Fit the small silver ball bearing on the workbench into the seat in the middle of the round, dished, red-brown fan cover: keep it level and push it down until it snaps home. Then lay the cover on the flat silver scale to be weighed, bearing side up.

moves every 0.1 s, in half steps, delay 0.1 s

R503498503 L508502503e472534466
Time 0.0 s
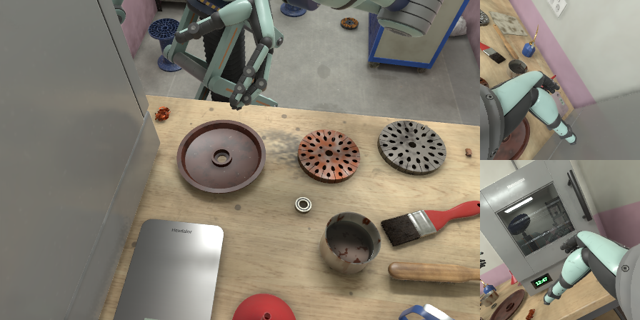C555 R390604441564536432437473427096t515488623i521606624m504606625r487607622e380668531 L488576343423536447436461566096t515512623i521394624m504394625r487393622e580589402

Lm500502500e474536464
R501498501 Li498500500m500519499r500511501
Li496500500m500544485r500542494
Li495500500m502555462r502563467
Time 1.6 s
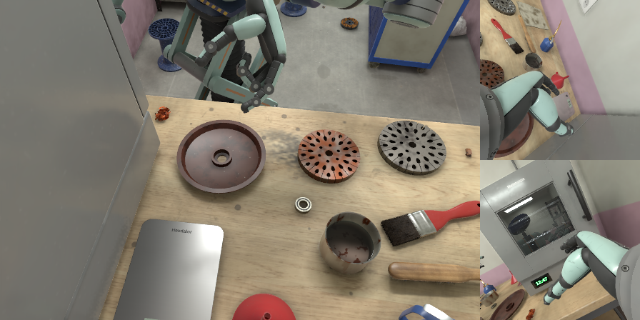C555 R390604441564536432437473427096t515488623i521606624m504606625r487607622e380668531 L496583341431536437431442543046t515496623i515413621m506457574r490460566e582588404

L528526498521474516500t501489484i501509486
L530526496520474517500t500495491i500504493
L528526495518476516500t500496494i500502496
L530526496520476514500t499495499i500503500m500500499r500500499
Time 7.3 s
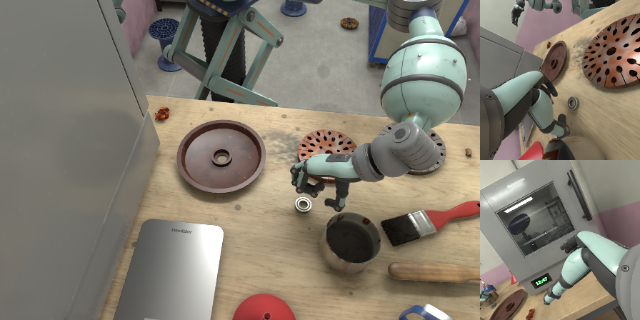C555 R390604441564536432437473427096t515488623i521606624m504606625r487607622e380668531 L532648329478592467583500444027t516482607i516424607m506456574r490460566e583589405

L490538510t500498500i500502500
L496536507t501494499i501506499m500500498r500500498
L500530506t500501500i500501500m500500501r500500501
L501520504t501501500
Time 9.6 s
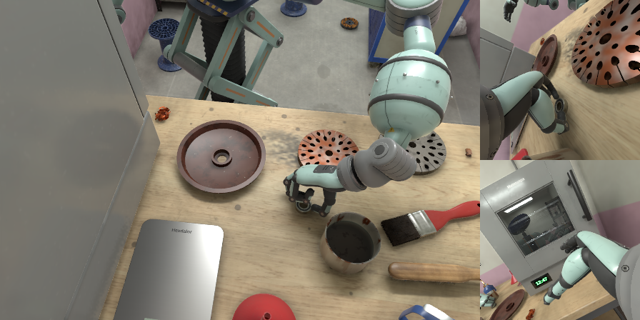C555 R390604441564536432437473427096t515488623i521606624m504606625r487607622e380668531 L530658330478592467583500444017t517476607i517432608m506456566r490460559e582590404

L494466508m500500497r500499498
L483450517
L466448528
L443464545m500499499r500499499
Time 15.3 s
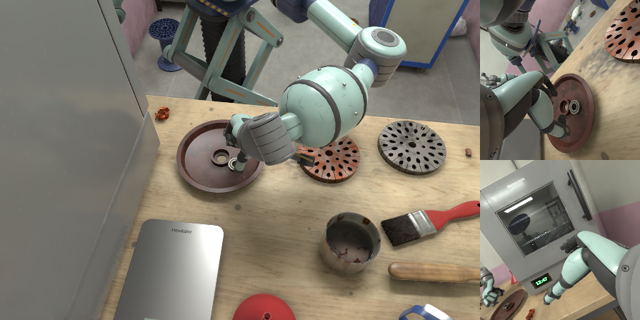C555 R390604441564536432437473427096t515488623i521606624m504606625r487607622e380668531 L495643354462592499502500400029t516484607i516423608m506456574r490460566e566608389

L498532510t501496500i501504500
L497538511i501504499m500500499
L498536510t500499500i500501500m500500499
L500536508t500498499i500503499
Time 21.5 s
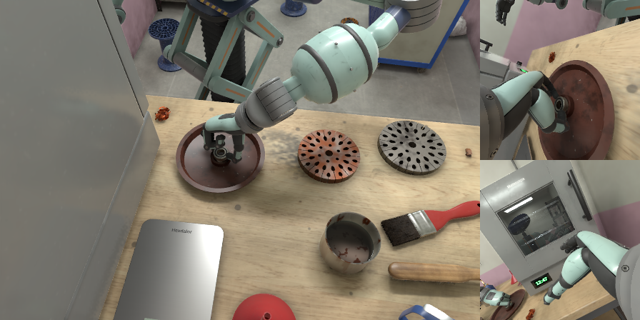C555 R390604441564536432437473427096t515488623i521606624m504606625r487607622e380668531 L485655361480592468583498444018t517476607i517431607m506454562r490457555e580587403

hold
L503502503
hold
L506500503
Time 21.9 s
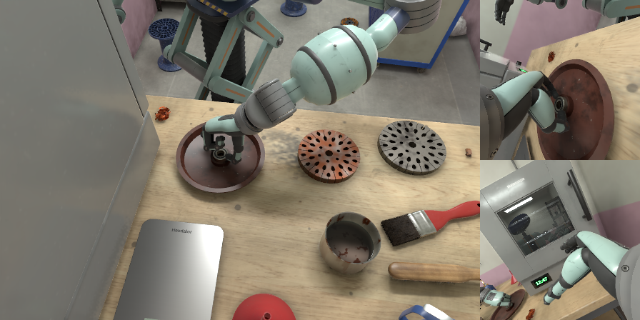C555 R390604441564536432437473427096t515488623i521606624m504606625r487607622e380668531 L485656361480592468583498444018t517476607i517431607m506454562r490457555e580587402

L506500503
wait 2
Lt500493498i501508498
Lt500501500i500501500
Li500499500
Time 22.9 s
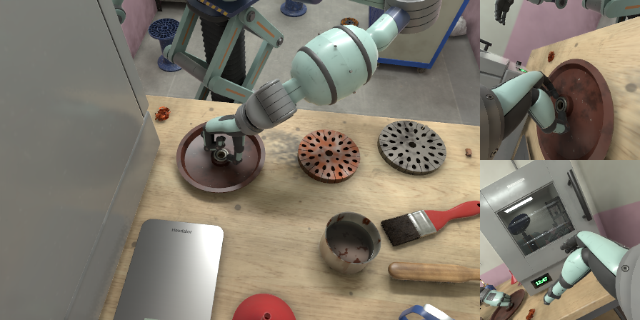C555 R390604441564536432437473427096t515488623i521606624m504606625r487607622e380668531 L485656361480592468583498444020t517477607i517430607m506454562r490457555e580587403

hold
Li500497500
Lt500501500
Li500499500
hold
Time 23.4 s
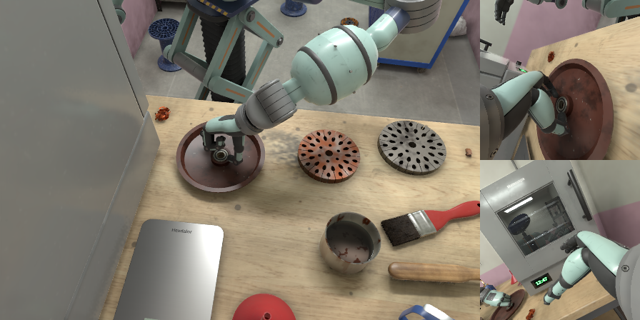C555 R390604441564536432437473427096t515488623i521606624m504606625r487607622e380668531 L485656361480592468583498444024t517480607i517426607m506454562r490457555e580587403

hold
L501498501501502504500t500496499i500503500m500502512r500503511
L500494500501504507500t501492499i501507500
L501494499501502507500t501489500i501510501
L504494501t501491500i501511501
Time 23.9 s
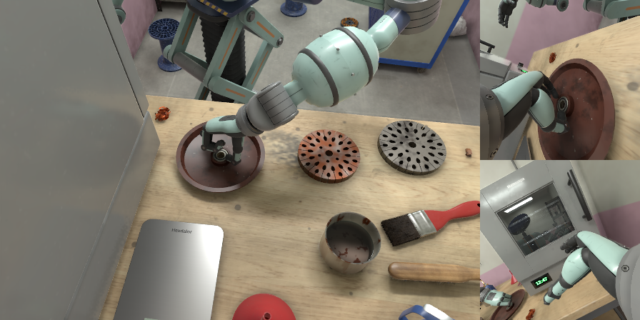C555 R390604441564536432437473427096t515488623i521606624m504606625r487607622e380668531 L485655360476592469582502443013t517473606i517433608m506457574r490460566e581588403

Lt500494500i501507500
L503496503t500496500i501505500
L503498503t500497500i500502499
Lt500506499i500503499m500500499r500500499
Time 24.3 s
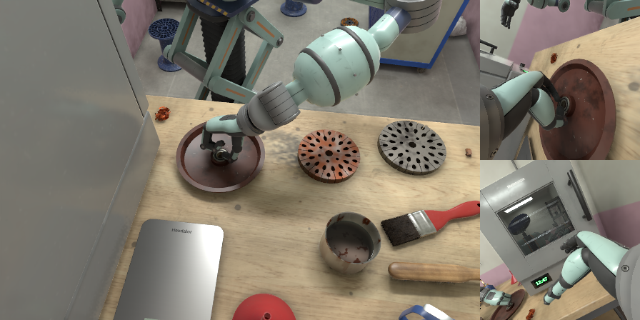C555 R390604441564536432437473427096t515488623i521606624m504606625r487607622e380668531 L485655360476592469582503443002t517466607i518440608m506457574r490460566e581587403

Lt500504500i500502500m500499500r500499500
Lt500499500m500500501
L503500503t500497500m500500501
L503502503t500496500
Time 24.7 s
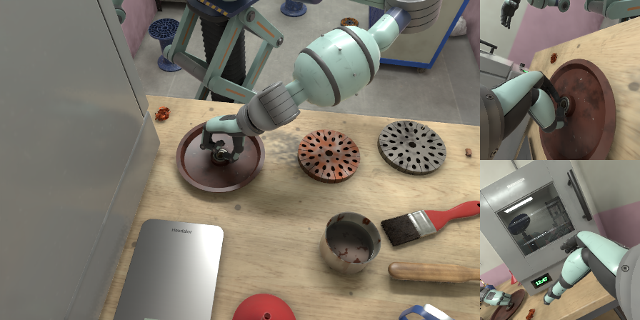C555 R390604441564536432437473427096t515488623i521606624m504606625r487607622e380668531 L485655360476592469582502443003t518467607i518442608m506457574r490459566e581587403

L504504501t500500499i500502499m500500499r500501499
L504506501m500500498r500500498
L504508504t500498500i500501500m500499500r500501500
L504510504t500499500i500501500m500499500
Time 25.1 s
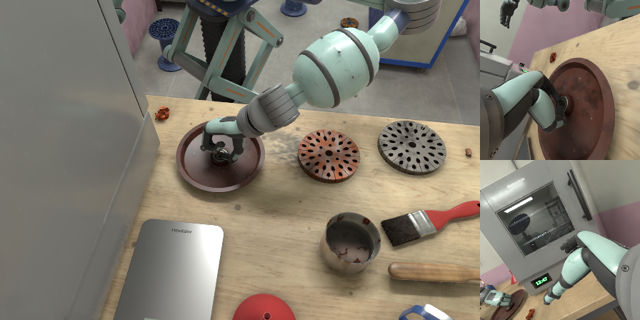C555 R390604441564536432437473427096t515488623i521606624m504606625r487607622e380668531 L484656360476592469582503443001t517466606i519443607m506457573r490460565e581588403

L504516504r500500499
L504522504m500500498
L506528503
L507534504501502499500r500500499
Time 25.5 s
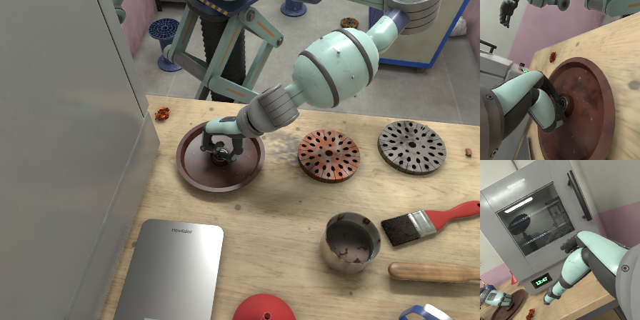C555 R390604442564536432437473427096t515488623i521606624m504606625r487607622e380668531 L484656360475591468582503444000t517465604i519444605m506456572r490460564e580588402

L507540504
L507544504
L507544504
hold
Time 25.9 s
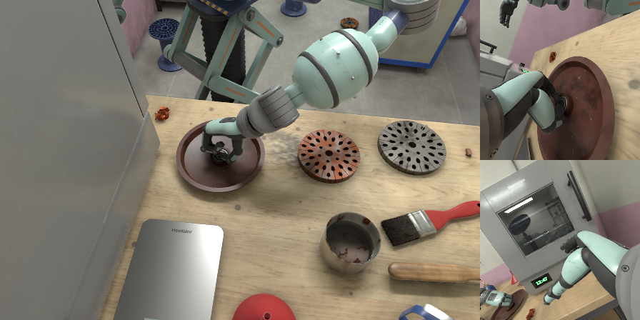C555 R390604442564535431437473427096t515488623i521606624m504606625r487607622e380668531 L484657360475591468583503444000t516464604i519444604m506456572r490460564e580588402

hold
L508528503t501502502i499499503
L510512504t501503503i499496504m500500501r500500501
L511490506t502504503i499494504m500500502r500500502
L513472510t501505502i499493503e499512496
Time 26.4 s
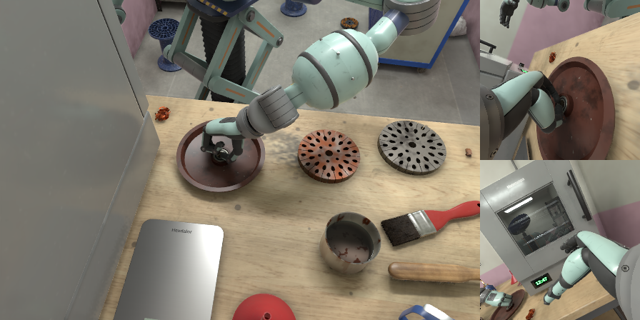C555 R390604441564536432437473427096t515488623i521606624m504606625r487607622e380668531 L485656360476592470582503443002t517466606i519442607m506456573r490460564e581587403

L511462514493500501500i499495501m500500502r500500502e500504500
L511468517489498500500r500500501e504500504
L508482511e497508494
Le489514483
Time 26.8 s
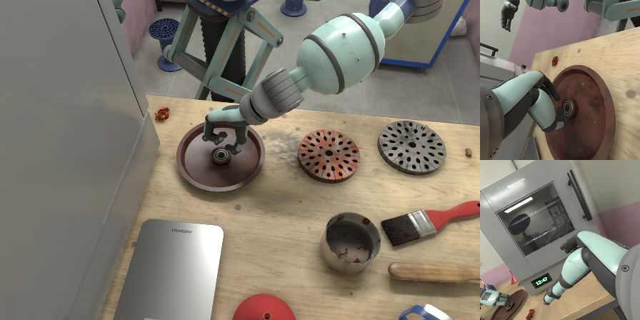C555 R390604442564536432437473427096t515488623i521606624m504606625r487607622e380668531 L486650363476591465583500444007t517469606i518437608m506456574r490460566e583584407

hold
L504500501
hold
Lt500503505i499496506
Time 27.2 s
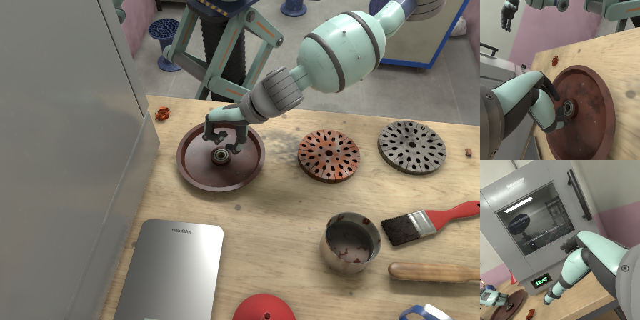C555 R390604441564536432437473427096t515488623i521606624m504606625r487607622e380668531 L486650363476591465583500444007t517469606i518437608m506456574r490460566e583583407

Lt500514514i497483515
Lt501527518i496468516
Lt499536512i499464508
Lt499529504i501477501
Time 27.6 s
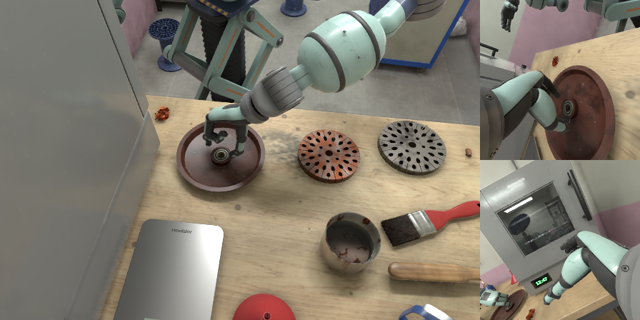C555 R390604441564536432437473427096t515488623i521606624m504606625r487607622e380668531 L486650363476591465583500444050t518495625i514405625m506456574r490460566e583583407

Lt497516498i501490498
Lt498506498
Li500499500
Lt499496501i500501500
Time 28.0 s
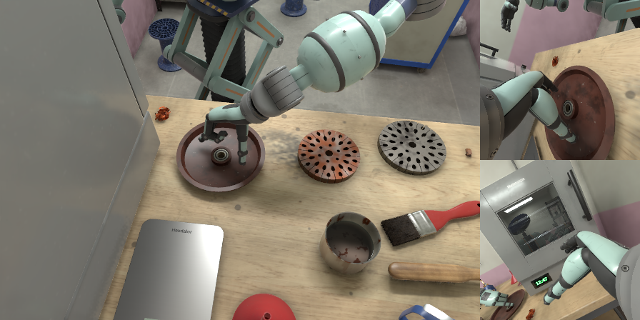C555 R390604441564536432437473427096t515488623i521606624m504606625r487607622e380668531 L486650363476591465583500444070t515512623i515398625m506456574r490460566e583583407

L503502503t500492502i500504501
L503504503t500489501i500509501
L504506504t500488500i500510500
L504506504t500490500i500510500
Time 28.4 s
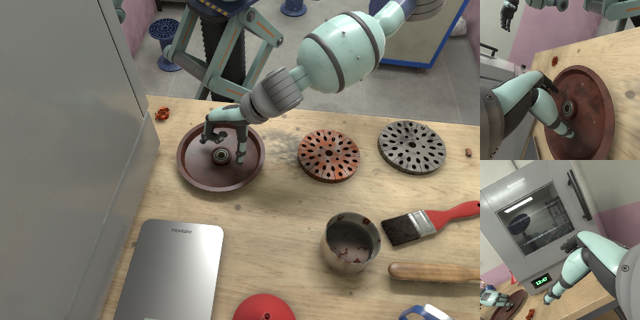C555 R390604441564536432437473427096t515488623i521606624m504606625r487607622e380668531 L486651363476591465583500444054t515500625i515406626m506456574r490460566e583584407

L504506504t500490500i500510500
L506506503t500495500i500506500
L504506501t500495500i500505500
L503506503i500503500
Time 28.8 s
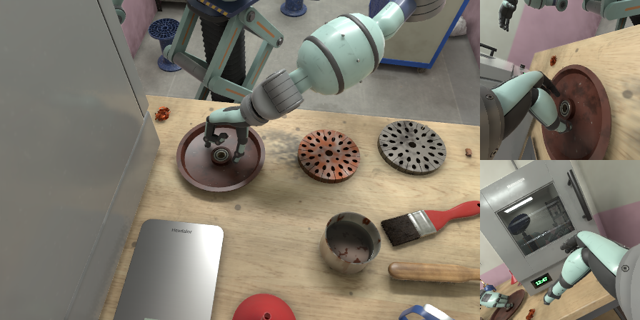C555 R390604441564536432437473427096t515488623i521606624m504606625r487607622e380668531 L487653363476591465583500444041t515491625i515415625m506456574r490460566e583584406

L503506503t500501500i500501500
L503506503t500499500i500501500
L504504501t500494500i500507500m500500499r500500499
Lt500501500i500501500m500501500
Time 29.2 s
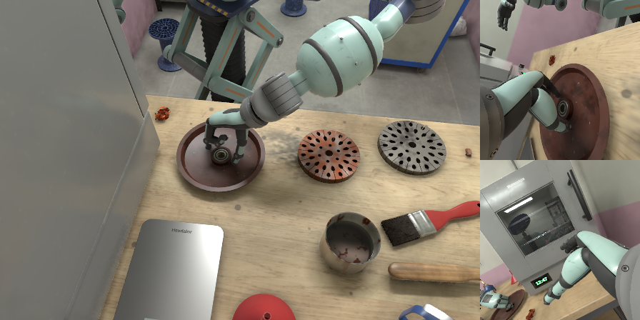C555 R390604441564536432437473427096t515488623i521606624m504606625r487607622e380668531 L486654363476591465583500444037t515489625i515418625m506456574r490460566e583584406

Lt500500499i500499500r500500501
Lt500502500r500500501
hold
Lm500499500
Lt500497500i500502500
L504500504t500495500i500505500
L504502504
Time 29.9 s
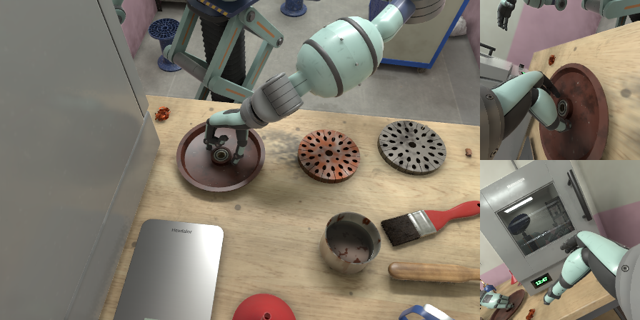C555 R390604441564536432437473427096t515488623i521606624m504606625r487607622e380668531 L487654363476591465583500444036t515488625i515418625m506456574r490460566e583584406

L503502503500502500500t500496500i500505500
L503502503t500496500i500505500
Li500505500
Lt500500499i500501500
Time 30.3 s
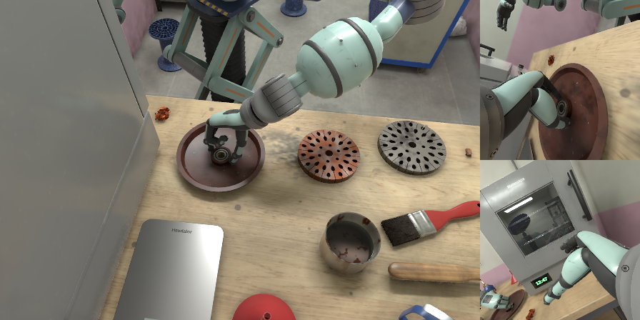C555 R390604441564536432437473427096t515488623i521606624m504606625r487607622e380668531 L486655363476591465582500443029t515484624i515424626m506456574r490460566e583585406

Lt501492499i501509499m500500498r500500498
Lt501484498i502516497m500500497r500500497
Lt501480496i502520495m500500497r500500497
Lm500500497r500500497
Lt502479496i503521495m500500497r500500497
Li503521495m500500497r500500497
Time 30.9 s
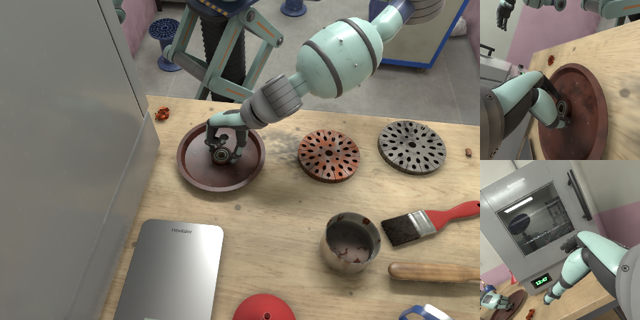C555 R390604441564536432437473427096t515488623i521606624m504606625r487607622e380668531 L486655363476591465582500443026t515483624i515426625m507456570r490460562e583584406

Lm500500497r500500497
L504494501
L504488501m500500497r500499497
L504474501
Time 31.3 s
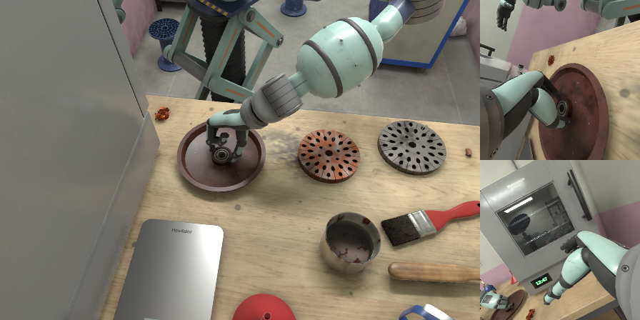C555 R390604441564536432437473427096t515488623i521606624m504606625r487607622e380668531 L487654363476591465582500443026t516483624i516426625m507456567r490459559e583584406

L503460500m500500497r500499498
L500444492499496501500
L495444474500492500500m500499498r500499499
L486464446500488500500
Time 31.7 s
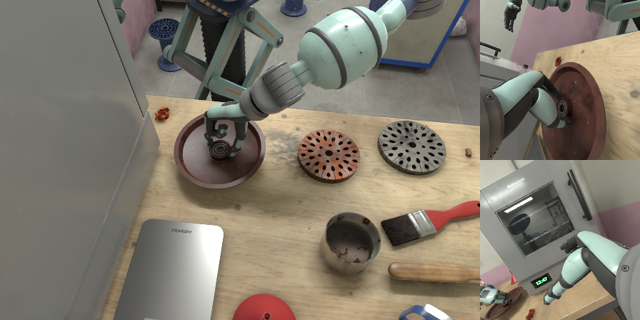C555 R390604442564536432437473427096t515488623i521606624m504606625r487607622e380668531 L486644360477591465584500446027t516483624i516426625m507456564r490458557e583583406

L481484423500488500500
L481496415500488500500
L481498418499486501500
L480498419499486501500
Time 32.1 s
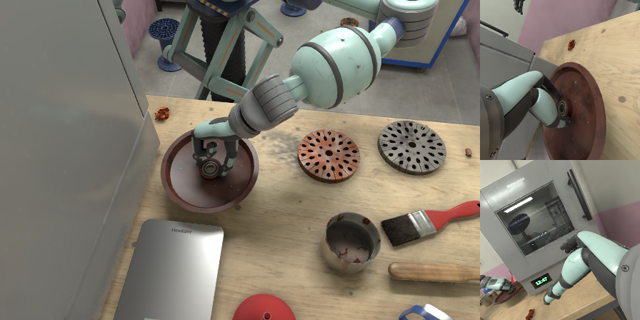C555 R390604441564536432437473427096t515488623i521606624m504606625r487607622e380668531 L480642341480591463589500454027t516483624i516426625m507455563r490458556e576596396

L480498419497486500500
L478498421499488499500
L476498418500488500500e400576444
L474496416499488501500t500478495r500499499e397554449
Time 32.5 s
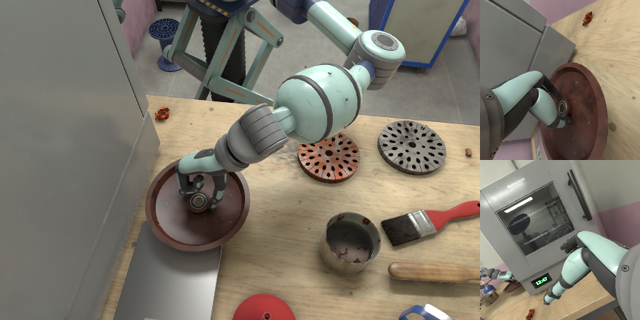C555 R390604441564536432437473427096t515488623i521606624m504606625r487607622e380668531 L475643322484591462593501463027t516483624i516426625m507455563r490458556e562613387

L476496418497488500500
L477498425497488500500
L480506433497488500500
L485520453496490499500
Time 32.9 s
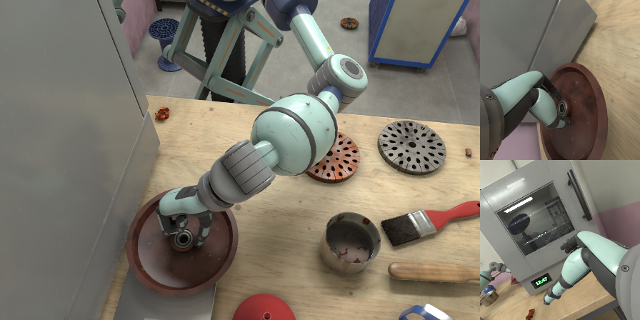C555 R390604441564536432437473427096t515488623i521606624m504606625r487607622e381668531 L470644304488591461596501471027t516482624i516426625m507455563r490457555e545618379

L492528474497492500500
L497524491497496500500
L503516500
L504508504
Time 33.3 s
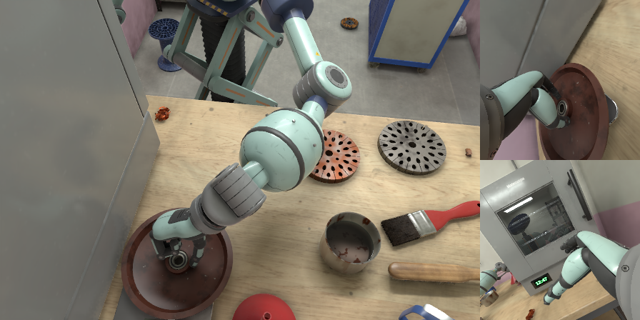C555 R390604441564536432437473427096t515488623i521606624m504606625r487607622e381668531 L469650300489591459597500475027t515482624i516426625m507455563r490457555e541620379

L503508506
hold
hold
L503506503t502481497i502519496
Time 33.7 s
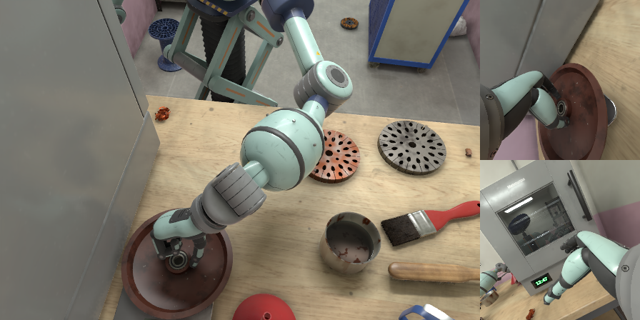C555 R390604442564536432437473427096t515488623i521606624m504606625r487607622e381668531 L469650300489590459597500475027t514482624i515426625m507455563r490457555e541620379

Lt501491499i501509499
L504502501t500501500i501500500
L504498501i500499500
L503496503t500501500
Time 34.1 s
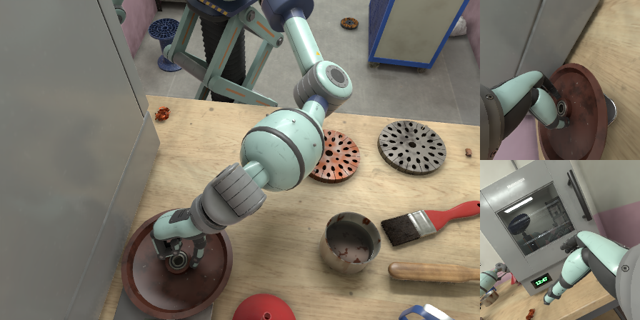C555 R390604441564536432437473427096t515488623i521606624m504606625r487607622e381668531 L469650300489591459597500475029t514484624i515424625m507455563r490457555e541620379

L503492503i500499500
L503478503t500501500i500499500
L501464504t500505500i500494500m500501502r500501502
L503450506t501508500i500491500m500501505r500501505
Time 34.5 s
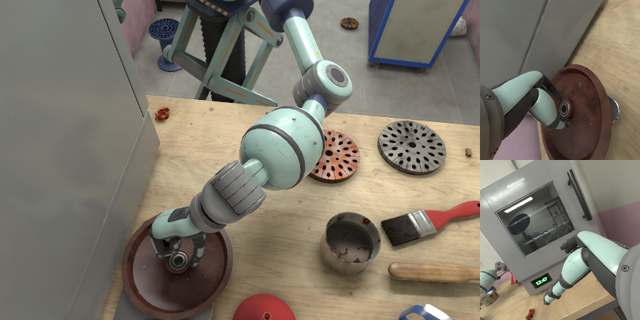C555 R390604441564536432437473427096t515488623i521606624m504606625r487607622e380668531 L469646300489591459597500475032t514486624i515422625m507455563r490457556e541618378

L504440510t501510500i500489500m500502507r500501505
L508438520t501510500i500489500m500501507r500501505
L514442531t500510500i500490500m500500506r500501505
L516452543t500510500i500490500r500501505
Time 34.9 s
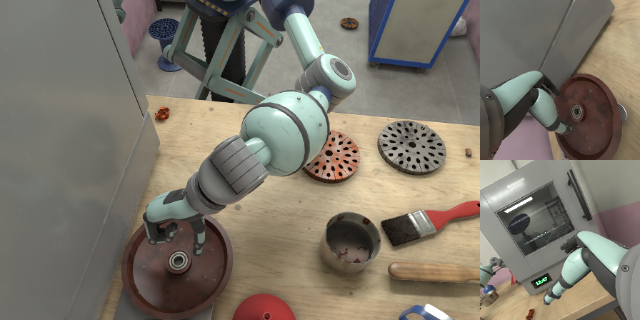C555 R390604441564536432437473427096t515488623i521606624m504606625r487607622e381668531 L470633304490591459597500475050t515498625i515408626m507457572r490459562e543614378

L518462550
L518470547m500500501r500501502
L515478541
L510488524
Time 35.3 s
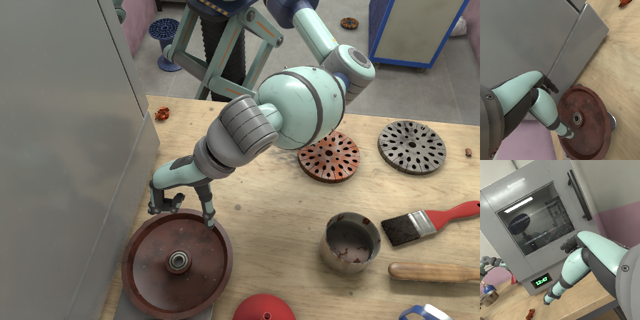C555 R390604441564536432437473427096t515488623i521606624m504606625r487607622e381668531 L473626314490591459597500475061t515505624i515401626m507457574r490460566e552611381

L506496509
L503500503
hold
hold
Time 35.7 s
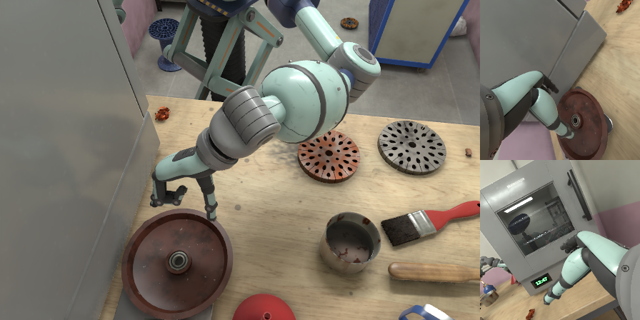C555 R390604441564536432437473427096t515488623i521606624m504606625r487607622e381668531 L473626315490591459597500475061t515505624i515401626m507457574r490460566e553611382

hold
hold
hold
hold
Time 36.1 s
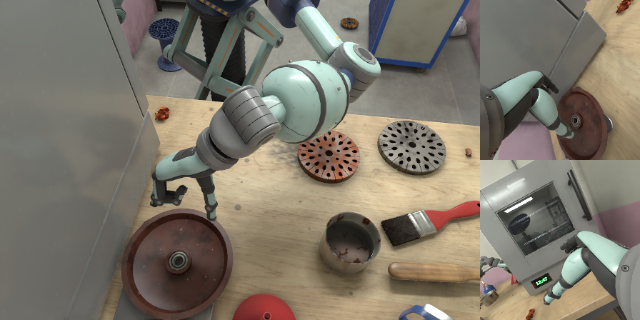C555 R390604441564536432437473427096t515488623i521606624m504606625r487607622e381668531 L473626315489591459597500475061t515505624i515401626m507457574r490460566e553611382

hold
hold
hold
hold
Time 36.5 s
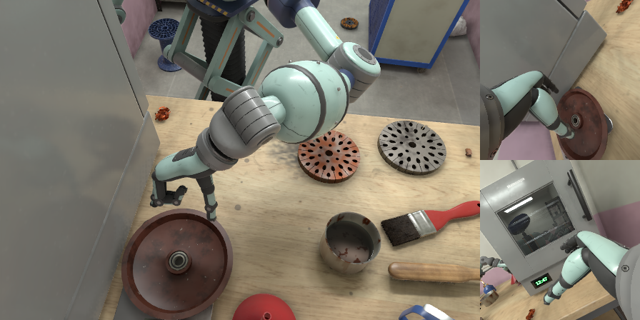C555 R390604441564536432437473427096t515488623i521606624m504606625r487607622e381668531 L473626315489591459597500475061t515505624i515401626m507457574r490460566e553611382

done
